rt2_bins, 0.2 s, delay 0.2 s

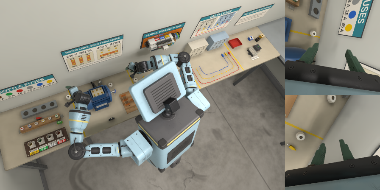R 569 -109 212, 52 13 -84, 64 59 49, 39. L 613 380 293, 72 16 -67, 69 -13 71, 75. Base. Camera -19 456 1560, 23 -35 -91, -61 -78 14

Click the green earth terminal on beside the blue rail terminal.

0 128 128 128 128 128 128 165 128 128 128 128 128 128 82 133 137 132
